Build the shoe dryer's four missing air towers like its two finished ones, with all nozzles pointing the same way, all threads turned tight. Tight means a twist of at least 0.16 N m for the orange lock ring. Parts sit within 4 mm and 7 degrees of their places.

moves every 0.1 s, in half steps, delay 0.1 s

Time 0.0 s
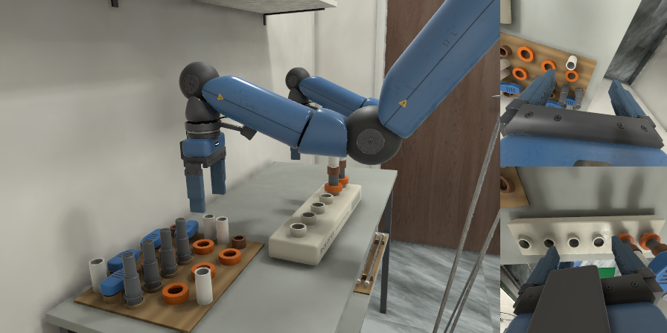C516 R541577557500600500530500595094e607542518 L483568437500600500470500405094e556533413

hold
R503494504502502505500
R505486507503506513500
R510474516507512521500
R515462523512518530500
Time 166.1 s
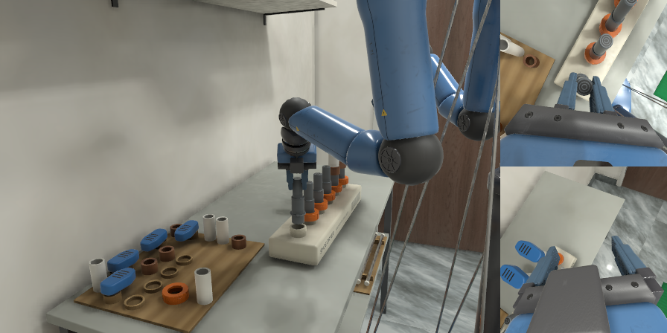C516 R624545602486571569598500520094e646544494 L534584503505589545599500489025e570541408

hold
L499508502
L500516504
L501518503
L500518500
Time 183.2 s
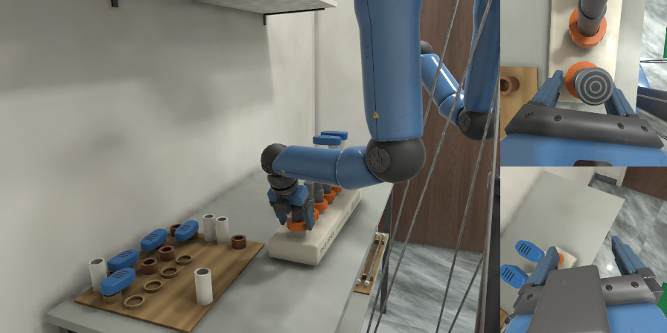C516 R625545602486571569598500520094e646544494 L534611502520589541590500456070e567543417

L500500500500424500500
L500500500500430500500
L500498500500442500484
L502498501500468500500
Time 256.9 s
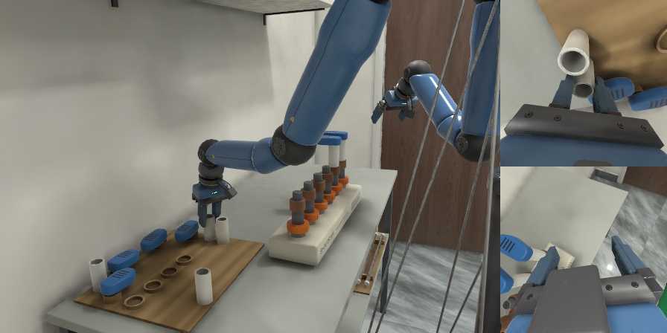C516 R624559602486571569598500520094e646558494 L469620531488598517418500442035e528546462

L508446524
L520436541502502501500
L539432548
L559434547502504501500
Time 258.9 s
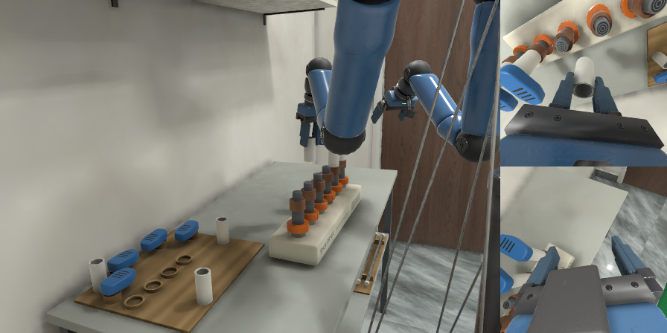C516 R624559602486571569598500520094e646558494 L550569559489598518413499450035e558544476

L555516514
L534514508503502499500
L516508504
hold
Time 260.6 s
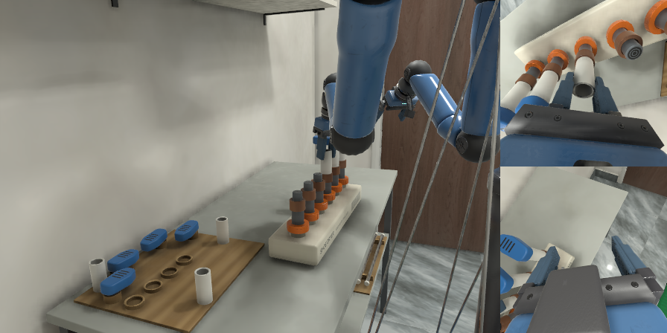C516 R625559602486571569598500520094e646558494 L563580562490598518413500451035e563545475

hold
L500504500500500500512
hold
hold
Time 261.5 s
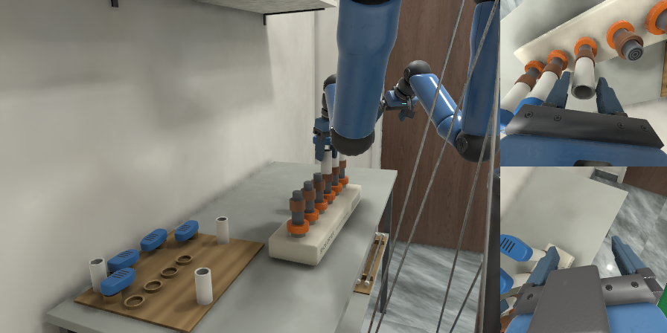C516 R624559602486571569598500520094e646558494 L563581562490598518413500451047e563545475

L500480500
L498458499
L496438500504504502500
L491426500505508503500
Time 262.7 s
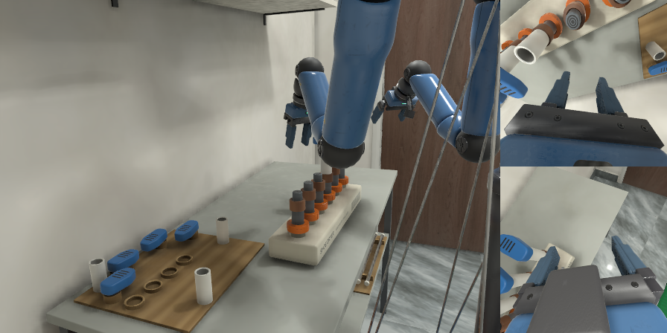C516 R624559602486571569598500520094e646558494 L537568550486595527411500454047e555550466

L410550464
L412554465501502503500
L412558465
L412558465504502502500
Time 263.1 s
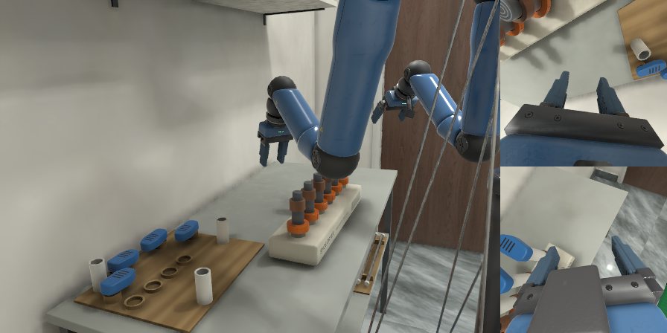C516 R625559602486571569598500520094e646558494 L517580542486595528411500455050e550553456

L415560464504504502500
L418562464501504503500
L419562462501504503500
L421560461504504502500
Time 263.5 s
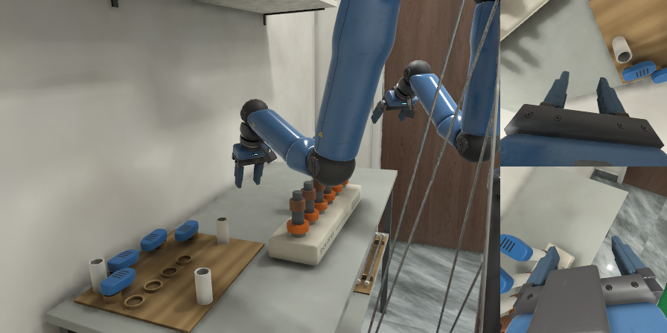C516 R624559602486571569598500520094e646558494 L500591535486595530410500457050e546554450

L428556460505504503500
L436550463505504503500
L453536474503502504500
L470520485503500504500
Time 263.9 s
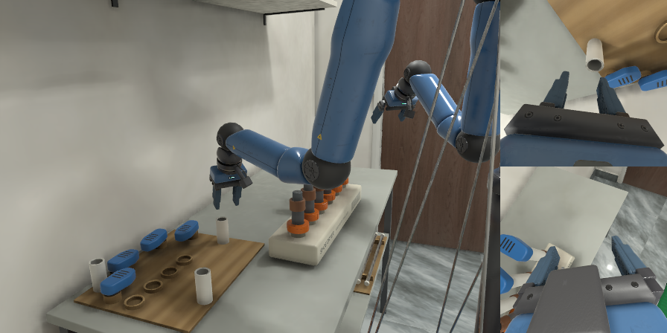C516 R624559602486571569598500520094e646558494 L482605526486593533408501460050e543555446

L486508493
L495502497
hold
hold
L502512501
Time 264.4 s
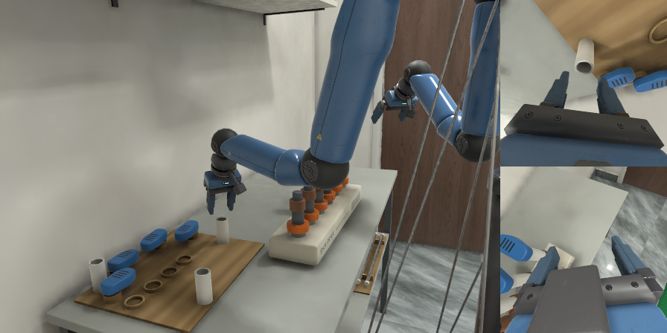C516 R625559602486571569598500520094e646558494 L479607525485593534408500460050e542555446

L502526501
L502540501
L502546501
L500542500
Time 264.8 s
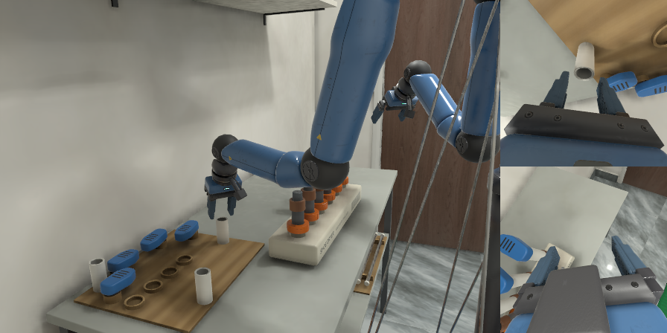C516 R624559602486571569598500520094e646558494 L479612525485593534408500460050e542555446

L500530500
L500518500
hold
hold
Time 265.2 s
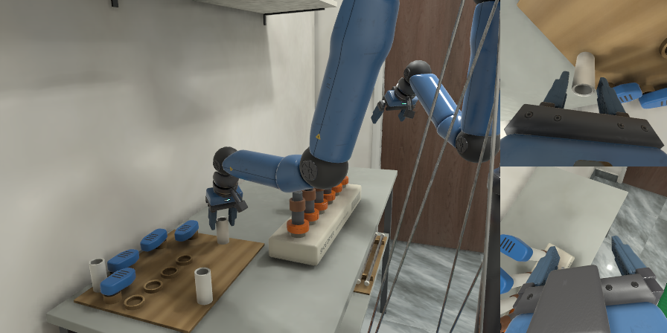C516 R624559602486571569598500520094e646558494 L480620525485593534408500460050e542554446

L500500500501500498476
hold
hold
hold
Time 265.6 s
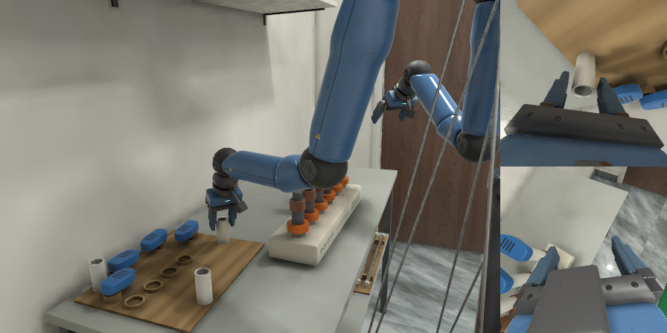C516 R624559602486571569598500520094e646558494 L480620525486593535408501460050e542554447

hold
hold
hold
hold
L503480499499500502490
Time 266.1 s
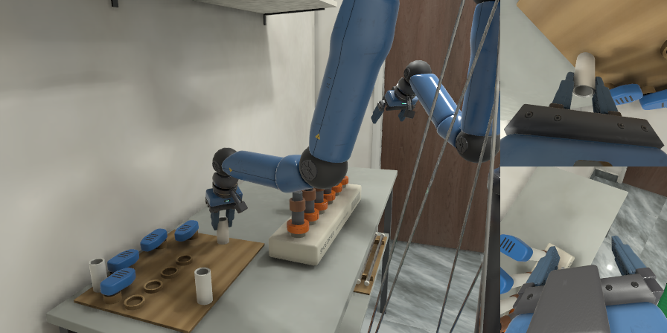C516 R624559602486571569598500520094e646558494 L480620525486593534408501460034e542554447

L507460499
L524444505
L544432511
L562428515
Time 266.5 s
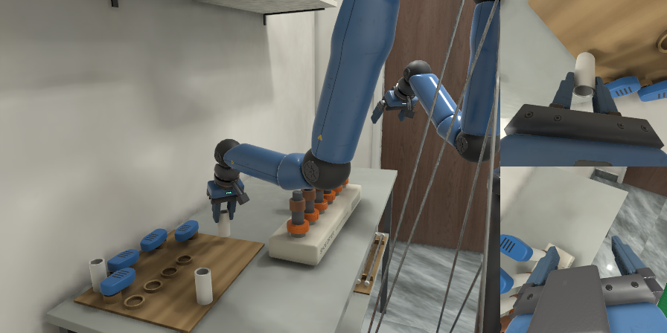C516 R624559602486571569598500520094e646558494 L482612526485593534408500460034e544555445

L573430519
L580432519
L581434520
L581436520
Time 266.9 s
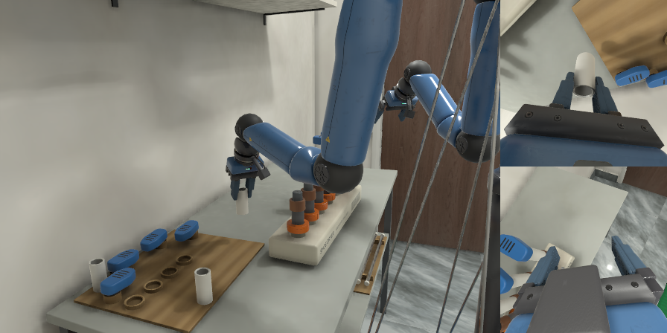C516 R625559602486571569598500520094e646558494 L497597529484593534408499460034e549556443

L581434520501502498500
L581434520
L581434520
L583436521
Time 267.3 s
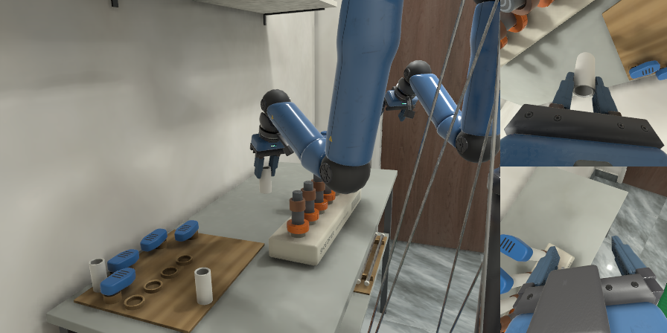C516 R624559602486571569598500520094e646558494 L513584533485593534408500461034e552556444

L587442523
L593456524
L597468526
L589490522
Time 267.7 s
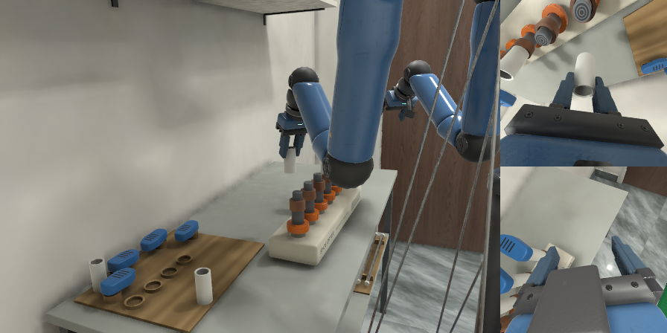C516 R624559602486571569598500520094e646558494 L535570538485593535408500461034e555555449

L578508519
L555516514
L534516508
L516510504
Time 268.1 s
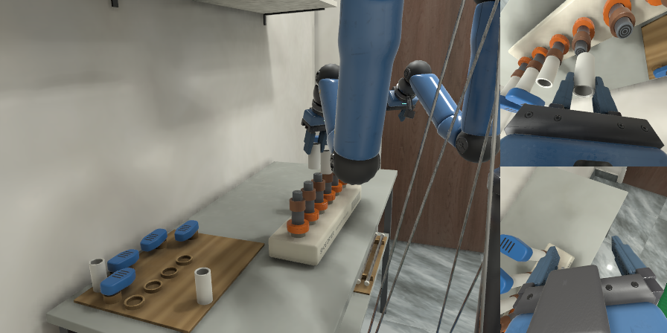C516 R625559602486571569598500520094e646558494 L552570542485593534408500461034e559555452

hold
hold
hold
L499508502
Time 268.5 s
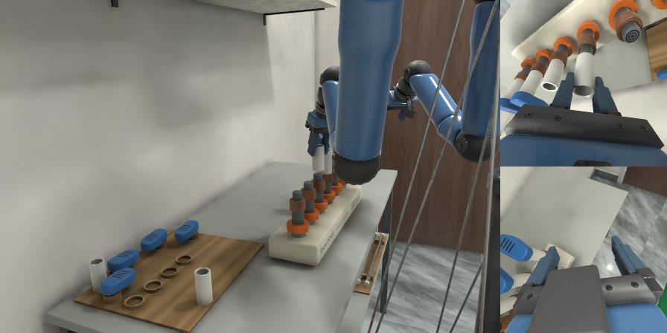C516 R624559602486571569598500520094e646558494 L554572542485593535408500461034e560555452

L499516502
L500520500500498500500
L500518500
L500520500
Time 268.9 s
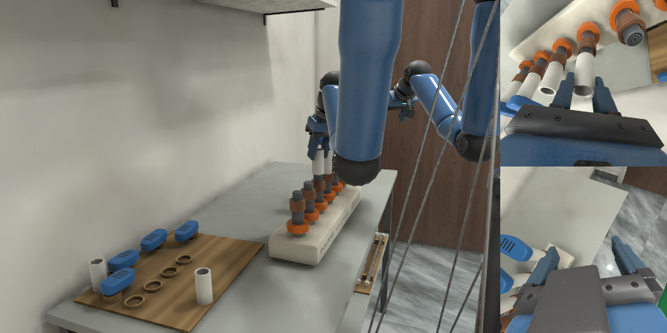C516 R625559602486571569598500520094e646558494 L553575543485593534408500460034e560555451

L500524500
L500522500
L500518500
L500510500
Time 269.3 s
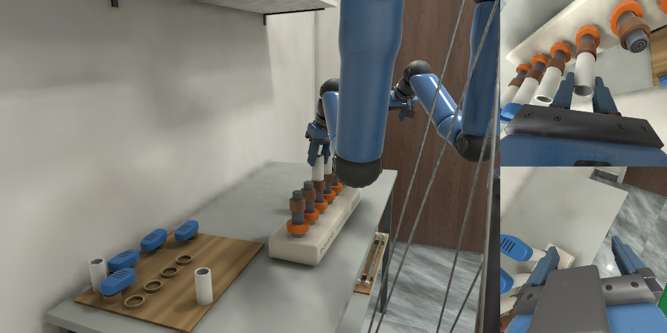C516 R624559602486571569598500520094e646558494 L553580543485593534408500460034e560556449

hold
hold
L500502500500500500512
hold
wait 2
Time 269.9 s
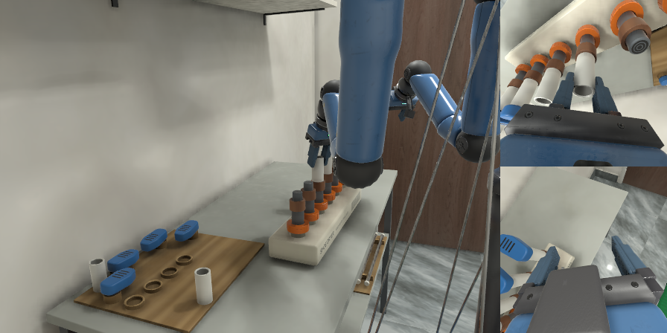C516 R625559602486571569598500520094e646558494 L553580543485593535408500460034e560556448

hold
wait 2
L501500498
hold
hold
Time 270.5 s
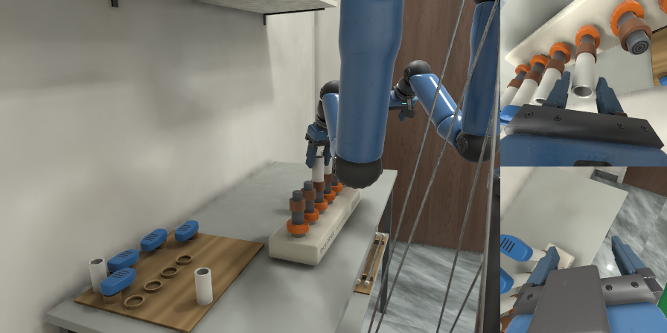C516 R624559602486571569598500520094e646558494 L553581543485593535408500460046e560556448

hold
L500480500
L498458499
L496436496
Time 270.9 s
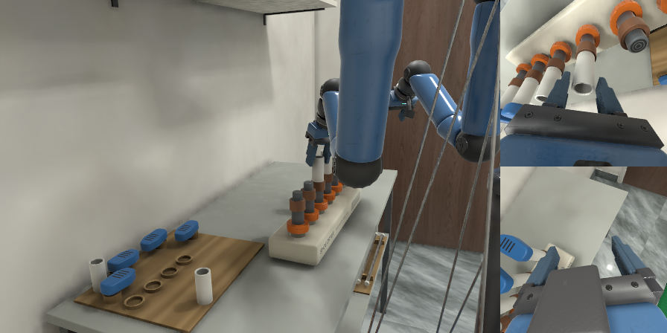C516 R624559602486571569598500520094e646558494 L553578543485593535408500460046e560556449

L493422492
L486424484502500501500
L475440474504500502500
L462470463505500503500
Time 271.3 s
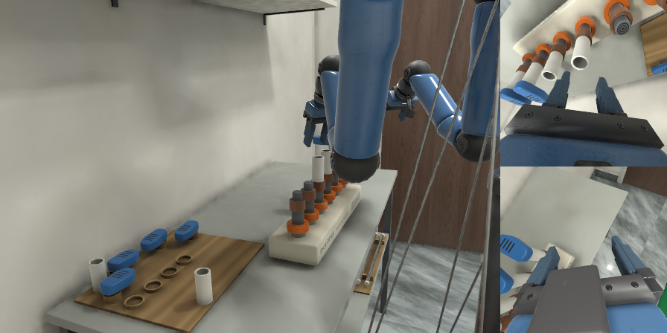C516 R625559602486571569598500520094e646558494 L551562540485592536408500460046e559554454

L454498453505500503500
L444524443505500503500
L437544438504500502500
L432548435
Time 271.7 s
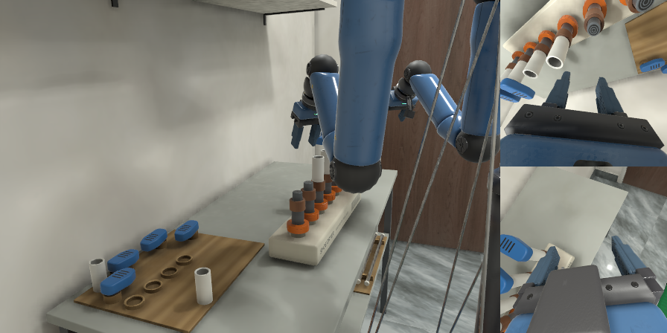C516 R624559602486571569598500520094e646558494 L540564529483590540408500460046e557557444

L427544435500500500503
L426540434498500499500
L425536431
L427536430497500501500
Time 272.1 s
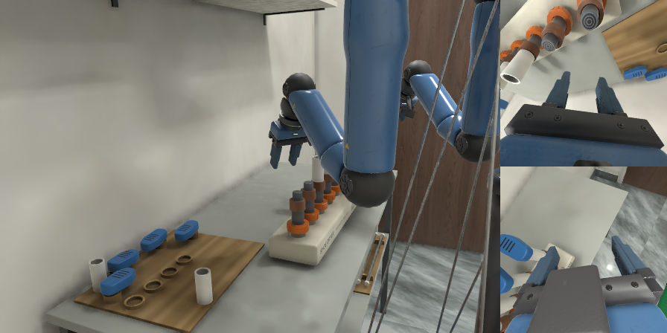C516 R624559602486571569598500520094e646558494 L526572517484590539408501461046e559558428

L429538431
L429540431
L427538430
L424534433496498500500
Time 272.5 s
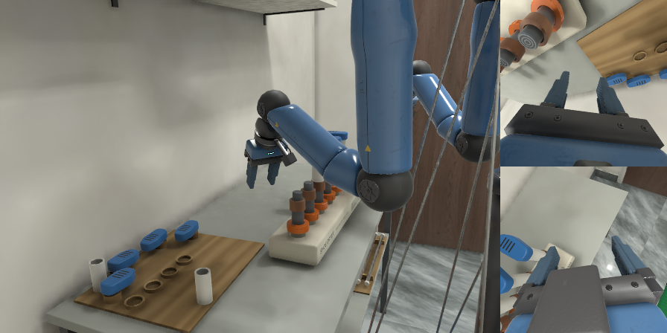C516 R624559602486571569598500520094e646558494 L510581501484591539408501461049e565557421

L419532433494498499500
L423532430494500499500
L433534424
L442540420496500498500
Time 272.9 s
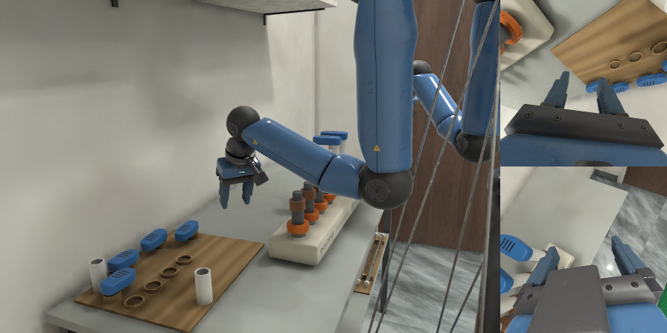C516 R624559602486571569598500520094e646558494 L491589484485592536408500461049e566558424

L449544414
L456546413
L462548414
L466544420
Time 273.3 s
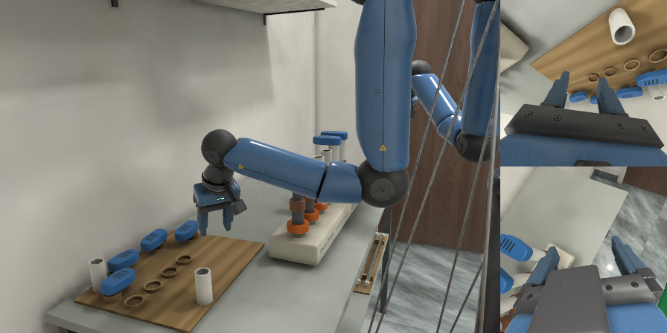C516 R624559602486571569598500520094e646558494 L480599466486592535408501461049e565558426

L471538432
L478530449
L488520465
L495510482
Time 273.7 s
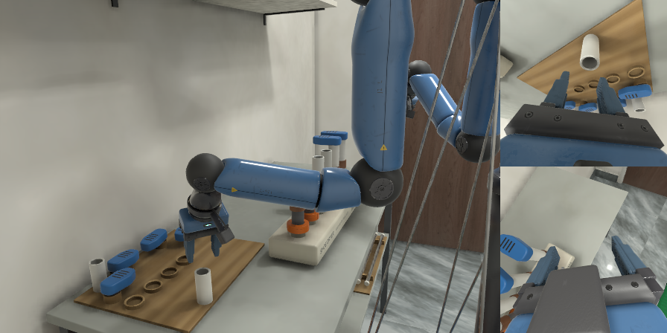C516 R624559602486571569598500520094e646558494 L475607452486592535408501461049e563558428

hold
hold
hold
hold
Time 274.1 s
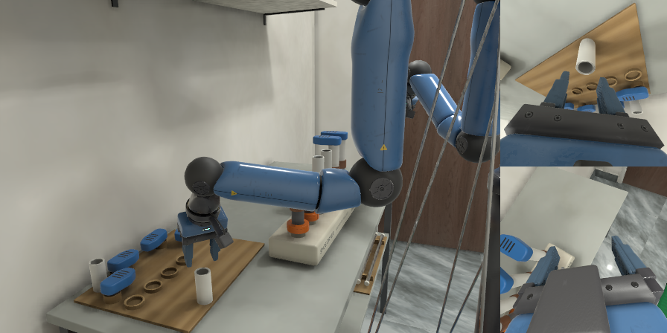C516 R625559602486571569598500520094e646558494 L474607451486593535408501461049e563558428

L498512499
L499526497
L501538498499500502500
L501546498
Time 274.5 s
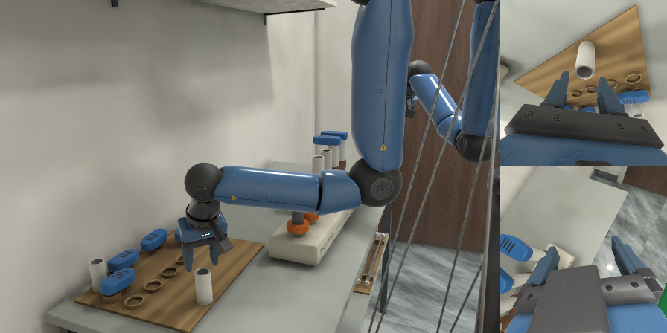C516 R624559602486571569598500520094e646558494 L474611451485593535408500461049e562558428

L500542500
L500532500
L500518500
L500506500
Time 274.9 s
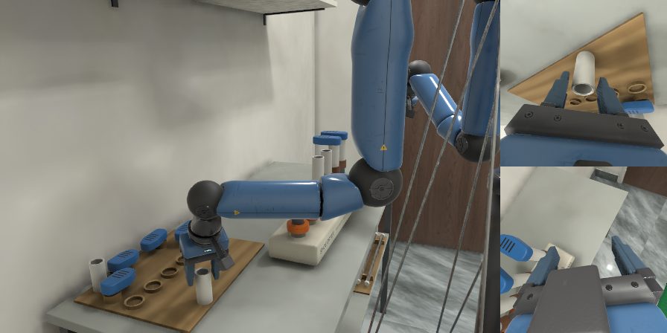C516 R624559602486571569598500520094e646558494 L474620451485593534408500461049e563558428

L500500500
L500500500500500500477
hold
hold
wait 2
